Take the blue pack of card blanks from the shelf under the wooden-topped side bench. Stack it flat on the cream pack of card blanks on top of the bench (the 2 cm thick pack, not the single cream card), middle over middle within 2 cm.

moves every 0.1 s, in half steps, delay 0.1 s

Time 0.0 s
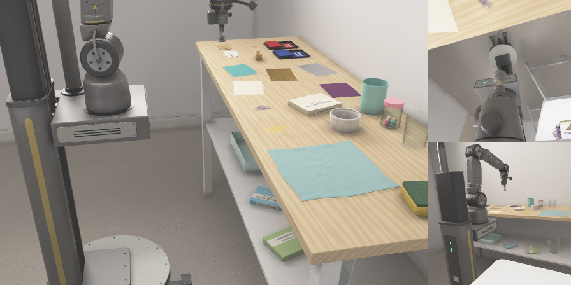C527 R504588592500600500518500402040e420514590

hold
R500502500
R498510496498500504500
R496522488494502508500
R494536478490502512500
R490550470486502518500
R485562464482502524500
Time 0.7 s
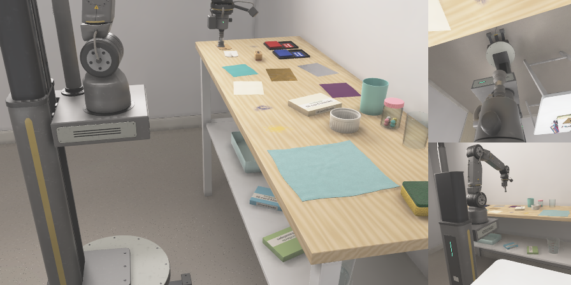C527 R503594589493600494517496401040e426514590

R479572458480502528500e560512491
R473580452480500532500e568516481
R467586446480498534500e574524473
R459590443479496536500e578530465
R453590443481494538500e579536455
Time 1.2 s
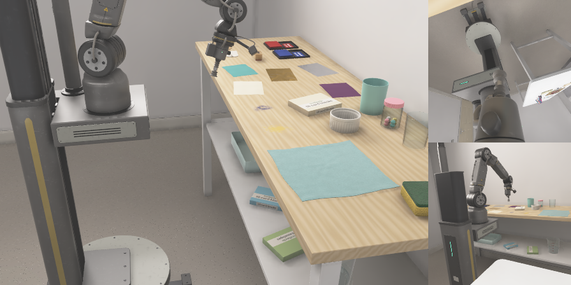C527 R497614577468592478519483403040e441518586

R447592445483492538500e579546443
R445592451488488534500e573554429
R443590459494486530500e563562417
R444588469500484526500e551570407
R448586479506482518500e539578399
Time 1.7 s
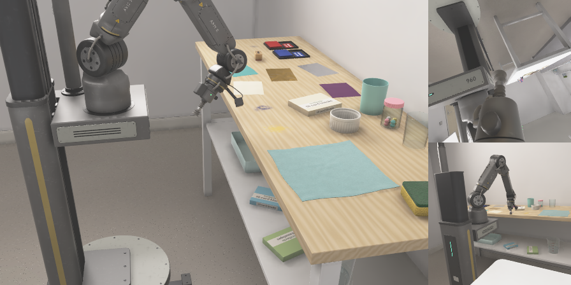C527 R482639563443573462534480408040e462532569

R454582491510482510500e523584394
R462578503516484502500e508590392
R472572516520488494500e489594394
R484564526522490486500e477596402
R496556534522494478500e463598405
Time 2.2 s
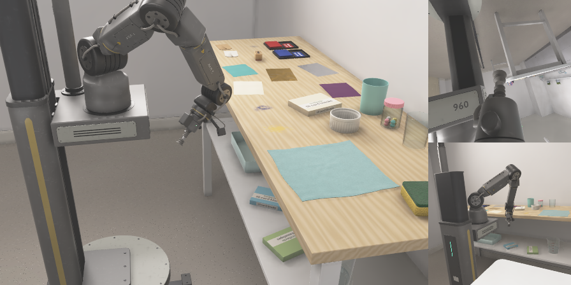C527 R470661562443573462549493413040e466556540

R509544538522500472500e453596415
R521530538524506468500e441592423
R529518536522510464500e439588439
R538508531519512462500e437586449
R542498525516514464500e439578459
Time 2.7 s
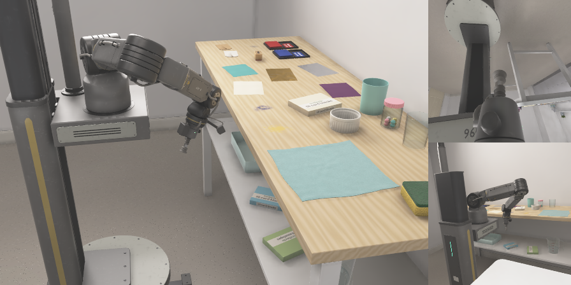C527 R474672572465592480547499412040e453582518

R542490517514518466500
R540488509512518468500
R538484505510516472500
R532482500508514476500
R524486498506512482500e444602483
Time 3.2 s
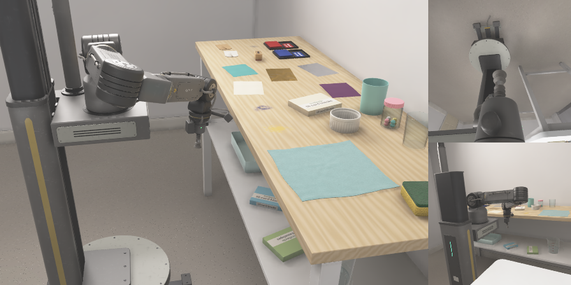C527 R485669576494600495532498405040e441591511

R516490496504510488500e450610487
R508496496502506492500e478542498
hold
hold
R498500500
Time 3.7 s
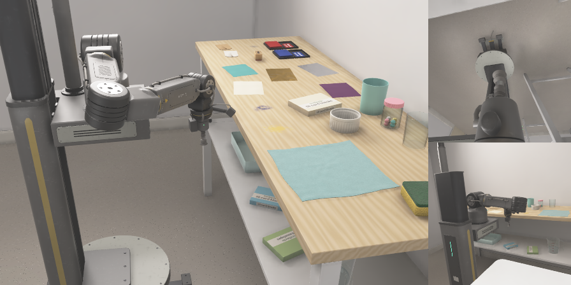C527 R489667576504600499525498403040e433605509

hold
hold
R500506500e500506500
R500516500e500516500
R500526500e500526500
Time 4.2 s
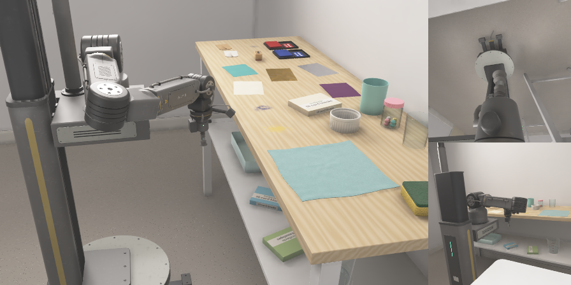C527 R489668576504600499525498403040e433606509

R500534500e502534500
R500542500e502540500
R500550500e502546500
R500554500e500548500
R500546500e500546500
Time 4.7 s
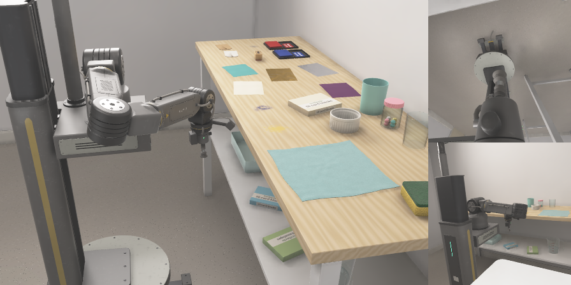C527 R489680576504600499525498403040e433616509

R500544500e500544500
R500544500e500544500
R500542500e500544500
R500542500e500544500
R500546500e500544500
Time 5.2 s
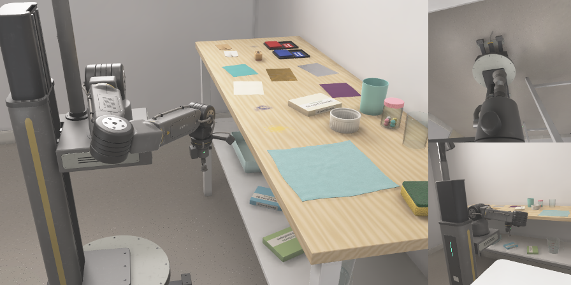C527 R489692576504600499525498403040e433628509

R500542500e500542500
R500542500e500542500
R500542500e500542500
R500542500e500542500
R500542500e500542500
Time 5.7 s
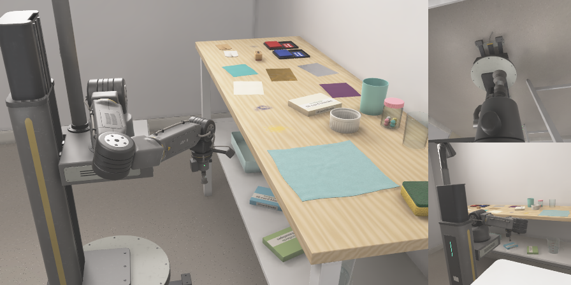C527 R489704576504600499525498403040e433640509

R500540500e500542500
R500540500e500542500
R500544500e500544500
R500544500e500544500
R500542500e500544500
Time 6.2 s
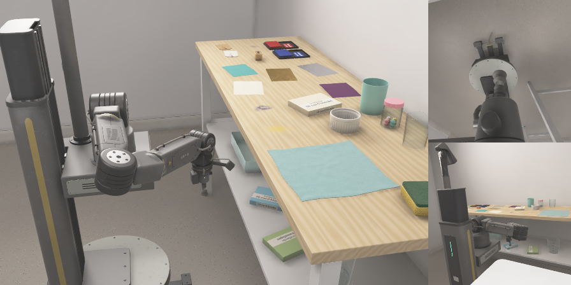C527 R489716576504600499525498403040e433652509

R500540500e500542500
R500536500e500540500
R500526500e500534500
R500516500e500520500
hold
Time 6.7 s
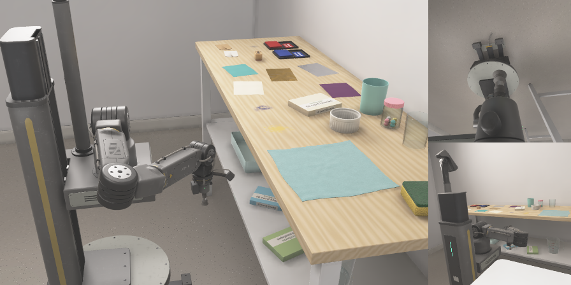C527 R489726576504600499525498403040e433664509

hold
hold
hold
B501500500
B510500500
B524500500
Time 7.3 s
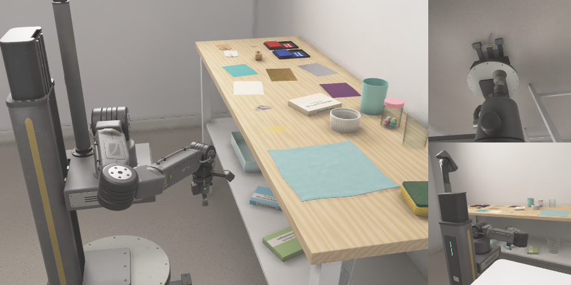C527 R489726576504600499525498403040e433664509

B536500500
B538500500
B530500500
hold
hold
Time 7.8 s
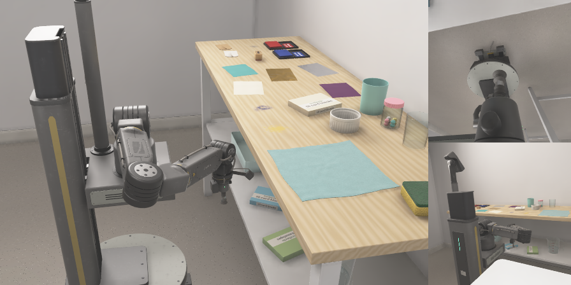C527 R506726579504600499525498403040e449664512

hold
R518504520 B502500500
R535508542
R553512561e586524533
R559512571e595528545
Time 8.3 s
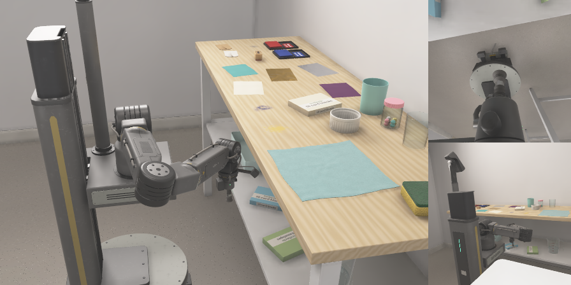C527 R513727587504600499525498403040e462667516

R565516577e597522553
R565516579e593520561
R565514579e585518565
R567514577e577516569
R569520575e569516571
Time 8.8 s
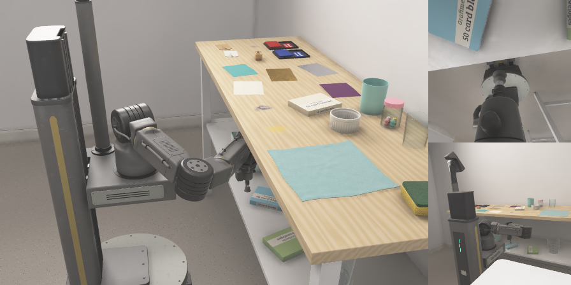C527 R530731606504600499525498403040e483671530

R567526571e561518573
R565534557e553502567
R561540543e545490561
R548536527e529498544
R530526512
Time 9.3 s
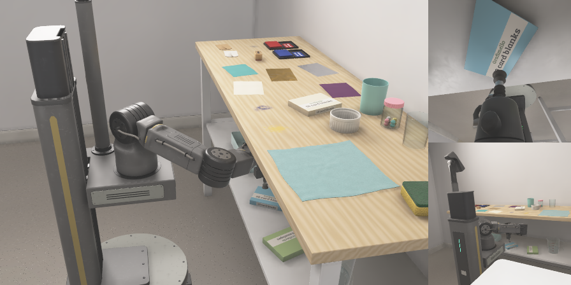C527 R547740623503600499525498403040e500673549

R514514504
hold
hold
hold
R502500500502508500500
R506502500502516500500
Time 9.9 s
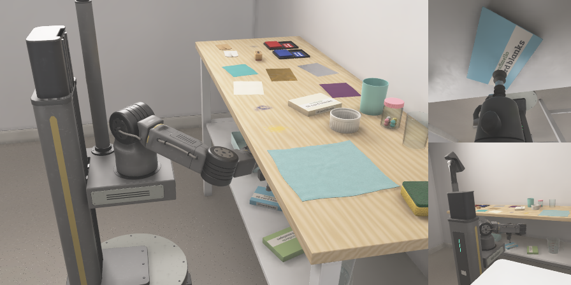C527 R550742624504600499525498403040e502674552

R508510502502522500500
R508518502502524498500e504498506
R508530502502516498500e508492510
R506538502500506500460
R504536502500500500500
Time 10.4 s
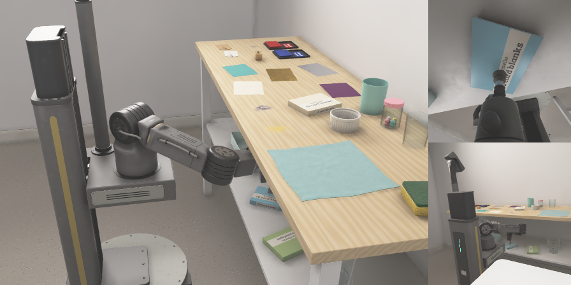C527 R552746624505600500508500400040e502674554

R502526500
R500514500
hold
hold
hold
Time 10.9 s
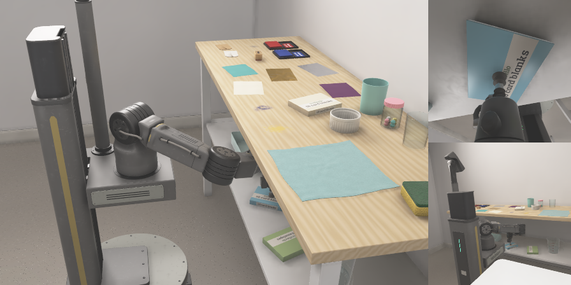C527 R553752624505600500508500400000e503676556

hold
R496484498
R492464496e496484486
R480446486e488478470
R468444476
R468456476
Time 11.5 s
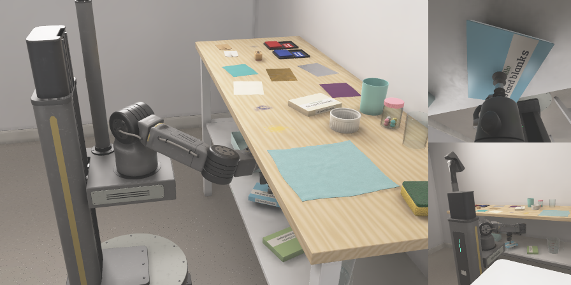C527 R549744622505600500508500400000e501671550

R476474482
R486488492
R496496498
hold
hold
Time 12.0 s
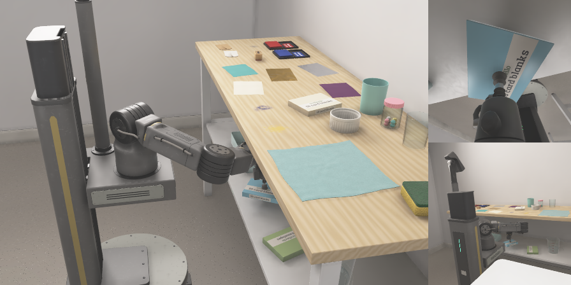C527 R545739619505600500508500400000e499668546

R482496480500498500500
R463492457500494500500e467494454
R445486437500490500500e449488435
R435486427500490500500e435484427
R431486421500490500500e427480429
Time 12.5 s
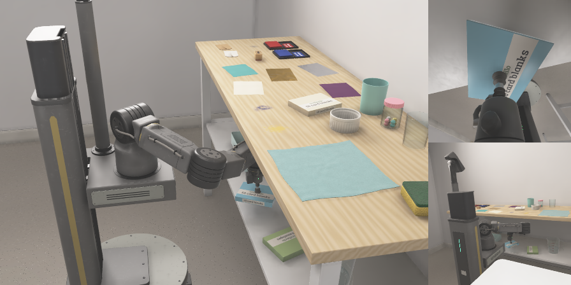C527 R536737608505600500513500401000e492667537

R429486421500488502500e419476431
R429480423500488502500e415468437
R431472425500490500500e407462441
R433460427500490500500e405458451
R435448433500488502500e401448459
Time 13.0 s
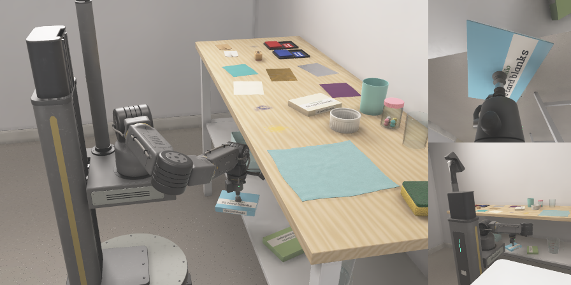C527 R516731587505600501523500403000e469659519

R439436441500486502500e400446469
R445426449500486500500e404444481
R455414461498486500500e414444489
R462406471498486500500e422446497
R468400480500486500500e432450505
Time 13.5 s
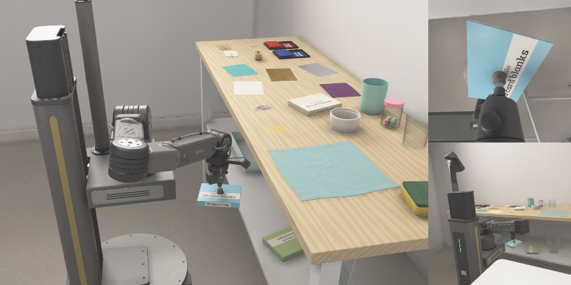C527 R501711573505600501536500407000e442644511

R474396486500488500500e440458505
R478396492500490502500e452466505
R478396494500490502500e458470507
R480396494502488500500e462476509
R480394492502488500500e468480510
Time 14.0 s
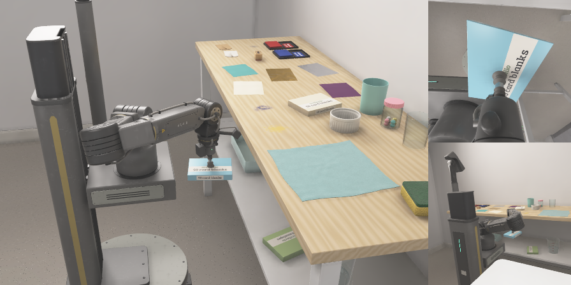C527 R494682570504600502546499411000e426633513

R480394492500490500500e476480510
R480394494500490500500e482478510
R480394494500490500500e476462518
R482394494500490500500e472444528
R492394498502488500500e475430538
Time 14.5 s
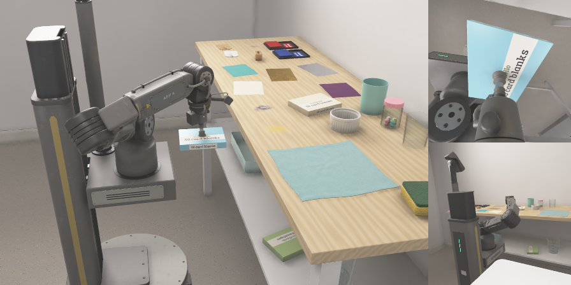C527 R488654568504600502555499416000e418626516

R506396504502486500500e487422544
R532406514500486500500e517422544
R556422523500486500500e554434535
R580448531500486500500
R592472535500488500500
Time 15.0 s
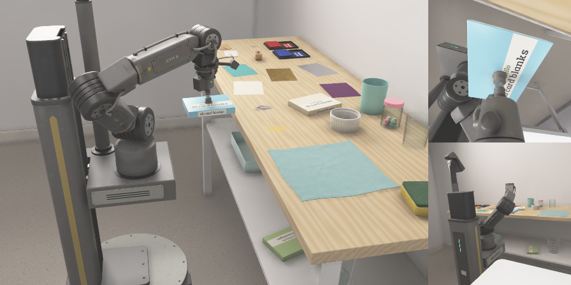C527 R496629572503600503566500424000e420606527

R597490537500492498500
R599500537500492498500
R601504539500492498500
R601506539500492498500
R599506537500492498500e595498539
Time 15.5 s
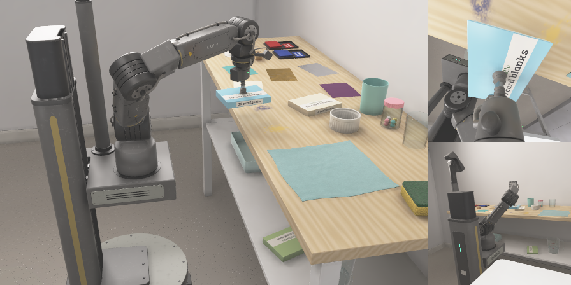C527 R523627582503600503572500431000e446596536

R599506537500492498500e597508539
R601506539500492498500e597514545
R601506539500492500500e597520551
R601508537500492500500e595526557
R599508537500492498500e591532563
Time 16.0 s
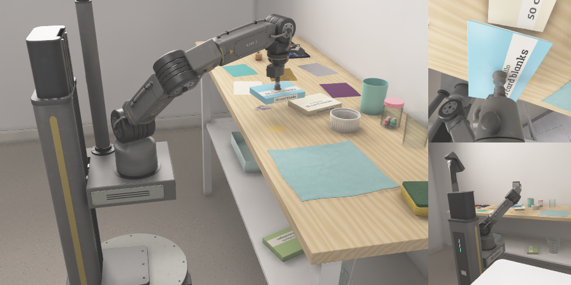C527 R551628593502600504578501437000e472598549

R601506539500494498500e591540573
R599506537500494498500e589544587
R590508533498494500500e575546595
R572508529498494500500
R550508521
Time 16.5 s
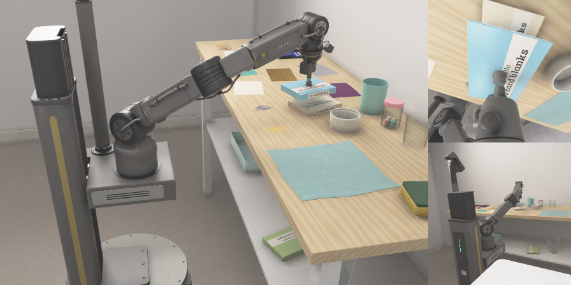C527 R578628603502600504582500443000e499611576

R528506510
R512504504
R504502502500498500500
hold
hold
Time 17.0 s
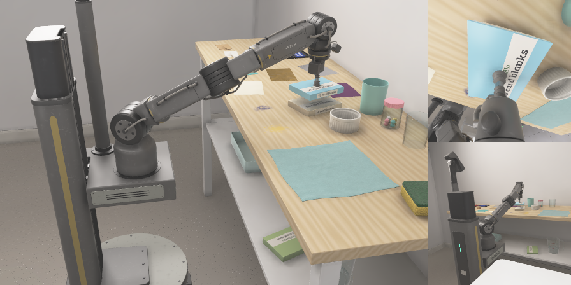C527 R582629605503600504583500444000e502614583

hold
hold
R498516498
R498532498
R500534500
R500528502
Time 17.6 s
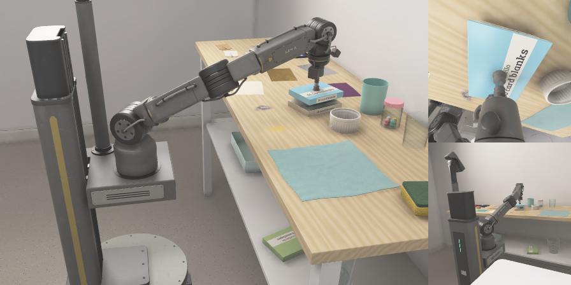C527 R582634605503600504583500444000e502614579

R500522500
R500514498
R500506500500502500500
R500502500
hold
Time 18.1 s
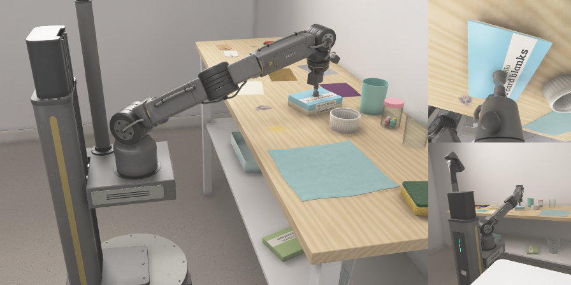C527 R582638605503600504582500443000e501615576

hold
R500504500500500500530
hold
hold
hold
hold
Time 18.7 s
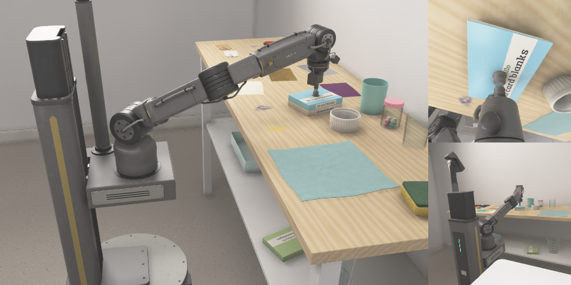C527 R582639605503600504582500443040e501615576

hold
R498490500
R494470500
R480450498
R460438497
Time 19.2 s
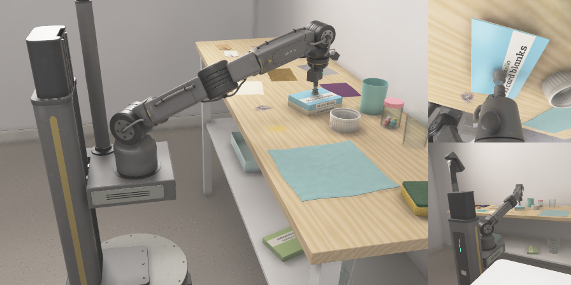C527 R580634605503600504582500443040e501614577

R438438493e461460457
R420452493
R414462491
R412466493
R424474495e443468457
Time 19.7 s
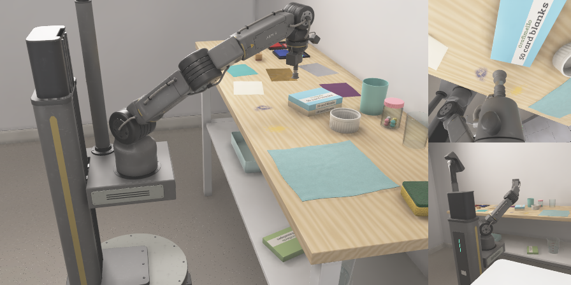C527 R561620603503600504582499443040e488602565

R444480495
R468488498
R486496500
hold
hold
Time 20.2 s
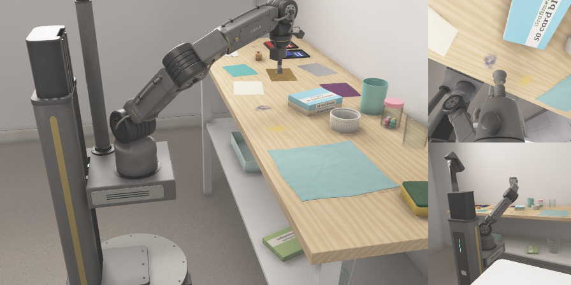C527 R550617602503600504582500443040e478596558

hold
hold
hold
hold
hold
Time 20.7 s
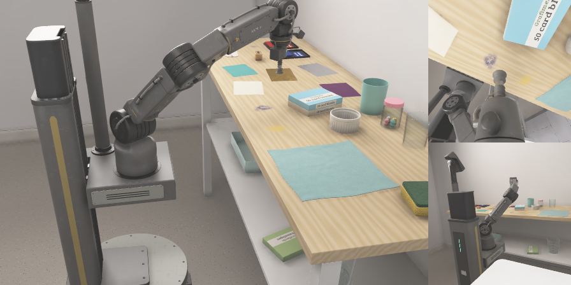C527 R550617602503600504582500443040e478596558

hold
